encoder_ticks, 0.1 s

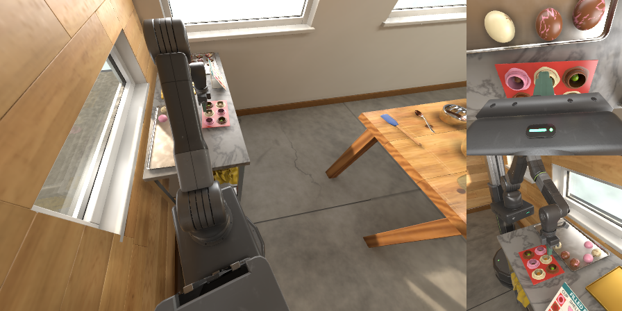R joints 8 59 63 0 59 -85, 669 -153 55, 0 0 -100, 97 -22 0, 0. Torso joints 462. Base. Camera -100 -27 692, 52 -21 -83, -37 -93 0
2141,2714,2762,2051,2715,1076,0,462,0,0,2048

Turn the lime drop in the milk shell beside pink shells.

2158,2694,2804,2051,2692,1060,0,462,0,0,2048
